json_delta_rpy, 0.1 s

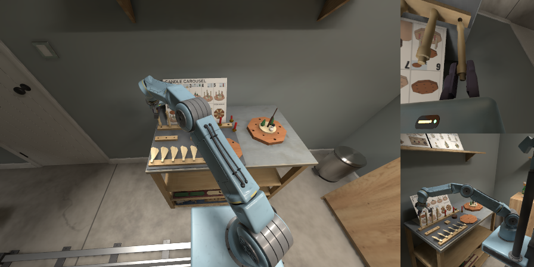R 674 423 168, 30 17 -94, -50 87 0, 16. Base. Camera 19 181 661, 68 -3 -73, -5 -100 0

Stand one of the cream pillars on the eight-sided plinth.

{"arm": {"position": {"x": -3.8, "y": 0.2, "z": 18.5}, "rotation": {"roll": 0.0, "pitch": 0.0, "yaw": -0.5}, "grip": 0.00}}
